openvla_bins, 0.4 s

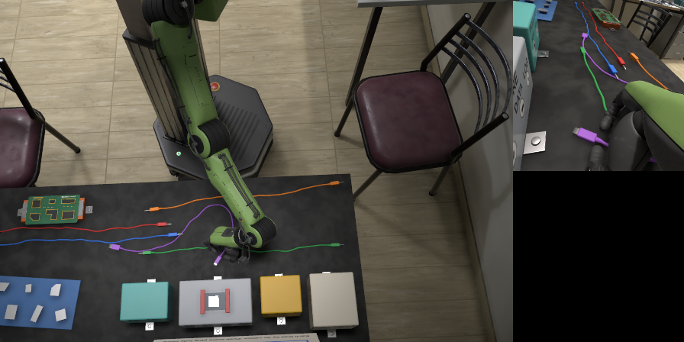R -107 255 1489, -10 65 75, -87 -43 25, 12, tips 17 28 107, 17 67 108, 6 43 75, -10 40 66. Base. Camera 1471, -2 -37 -93

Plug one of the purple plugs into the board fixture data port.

128 129 129 128 128 128 13 129 132 128 129 124 128 128 128 128 128 128 128 128 128 128
